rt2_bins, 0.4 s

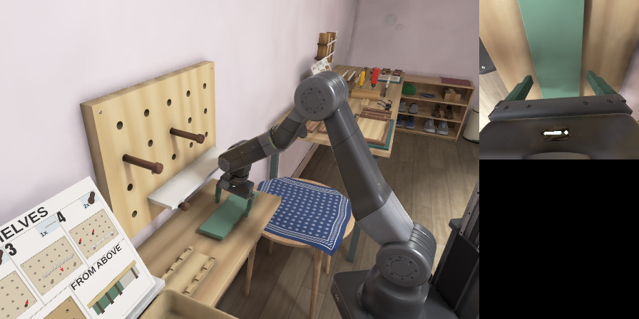R 441 -414 38, 13 -9 -99, 83 -54 16, 110. Base. Camera 544 546 743, -12 -87 -47, -99 12 2

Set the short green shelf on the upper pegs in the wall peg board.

0 130 127 117 128 128 128 0 128 128 128
